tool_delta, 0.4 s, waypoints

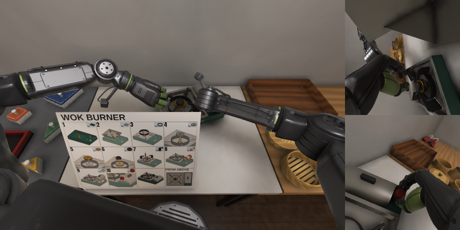R 199 528 441, -2 94 34, 95 -9 31, 20, tips 15 27 124, 25 64 125, 7 62 125, -10 43 56, -22 42 51. L -41 443 405, 51 71 49, -70 2 71, 16, tips 15 -31 124, 23 -63 125, 6 -62 125, -10 -41 66, -21 -39 60. Base. Head 15 53. Camera 611, 0 80 60, 100 0 0

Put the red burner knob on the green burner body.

R495498511500500500485t503534486i496480492m499484493r500500500l500500500 L500500499500500500499t500500500i500499500m500500500r500500500l501500500 B500500500
